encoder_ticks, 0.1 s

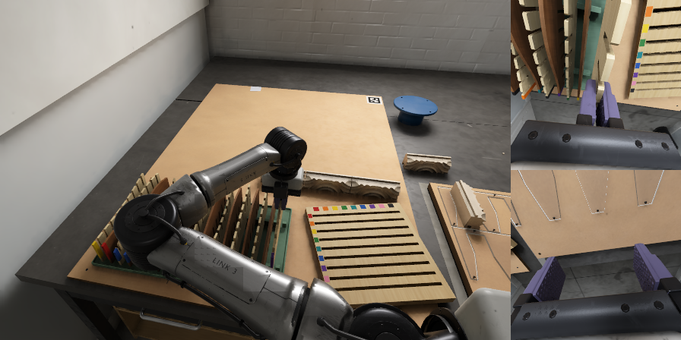R joints 87 77 -74 128 97 -100 52, 379 -360 220, 0 0 -100, 0 -100 0, 94. L joints 108 78 -102 120 -84 93 42, 407 401 203, 0 0 -100, 0 -100 0, 6. Torso joints 243. Camera -130 357 756, 75 16 -64, 20 -98 -1
3034,2919,1203,3502,3153,906,2637,94,3278,2936,885,3416,1091,3107,2527,6,243

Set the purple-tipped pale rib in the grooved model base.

3034,2919,1203,3501,3153,906,2636,94,3311,2921,875,3425,1113,3112,2511,0,243
